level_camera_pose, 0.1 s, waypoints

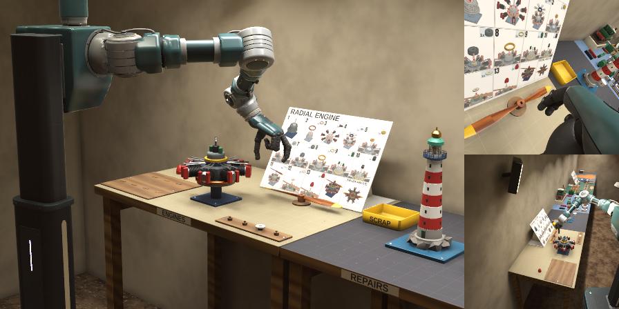R 124 482 2113, 0 100 -1, 96 0 -29, 70, tips 15 4 124, 24 89 126, 6 89 126, -10 40 66, -21 39 59. Base. Camera 1433, 0 22 98, 100 0 0
R531620778500600499596500471070t500500500i500500500m500500500r500500500l500500500 B500500500

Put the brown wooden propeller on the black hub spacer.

R544628776500600500596500526071r500500499l500500499
